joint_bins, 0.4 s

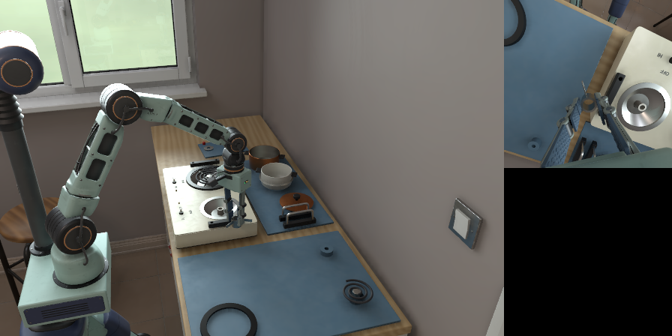R joints -24 26 -11 99 6 56 -27, 507 130 137, 0 0 -100, -61 79 0, 32. Torso joints 353. Base. Camera 253 -1064 1009, 22 84 -49, 97 -25 0

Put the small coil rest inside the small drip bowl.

104 135 144 106 121 143 135 40 128 128 128 128
